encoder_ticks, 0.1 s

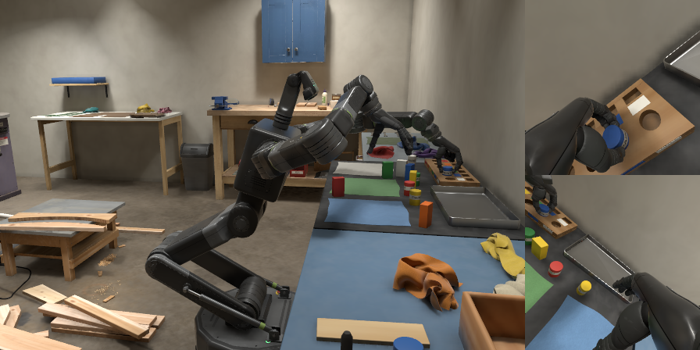R joints 137 52 -78 117 -91 98 -116, 484 -196 193, 0 0 -100, 100 0 0, 96, tips 15 -12 123, 21 106 124, 4 106 125, -13 107 122, -28 104 102. L joints 121 27 -99 62 83 -60 34, 757 171 51, 1 -2 -100, -100 9 -1, 28, tips 15 -23 124, 24 -67 125, 7 -67 125, -10 -43 56, -22 -42 51. Torso joints 101. Base. Camera 320 -1647 459, -17 96 -24, 99 17 -2
3611,2644,1165,3378,1012,3161,728,96,15,-12,123,21,106,124,4,106,125,-13,107,122,-28,104,102,3427,2357,926,2755,2988,1361,2439,28,15,-23,124,24,-67,125,7,-67,125,-10,-43,56,-22,-42,51,101,0,0,2048

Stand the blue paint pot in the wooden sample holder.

3611,2644,1165,3378,1012,3162,728,96,15,-12,123,21,106,124,4,106,125,-13,107,122,-28,104,102,3427,2357,926,2756,2987,1361,2439,13,16,-33,122,23,-62,124,7,-63,124,-10,-44,55,-22,-42,51,101,0,0,2048
